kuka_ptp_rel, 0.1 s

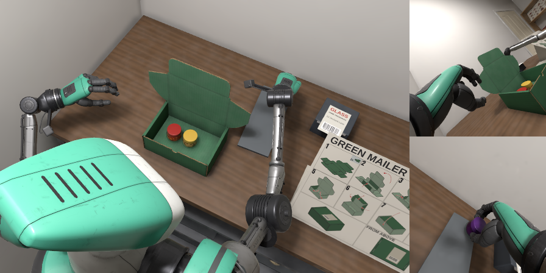R joints 71 12 -37 54 21 -54 23, 781 -140 88, 27 3 -96, 96 3 27, 40, tips 15 24 124, 24 76 125, 6 81 125, -10 40 59, -21 40 53. L joints 1 18 39 121 103 -71 -55, 446 298 172, 59 -57 -56, -40 40 -83, 37, tips 15 -21 124, 24 -73 125, 6 -72 125, -10 -40 66, -22 -39 60. Torso joints 213. Base. Camera -80 -235 1124, 48 20 -85, 45 -89 5

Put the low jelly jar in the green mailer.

R: PTP_REL {A1 -2.94, A2 3.26, A3 0.93, A4 7.84, A5 2.08, A6 -3.09, A7 -0.06}
R: GRIP(25.2)
R: SET_ring({ring_x 0.0, ring_y 0.4, ring_z -1.2})
L: PTP_REL {A1 0.09, A2 0.09, A3 0.05, A4 0.03, A5 0.04, A6 0.00, A7 0.13}
L: GRIP(36.7)
SET_torso({t1 -0.8})
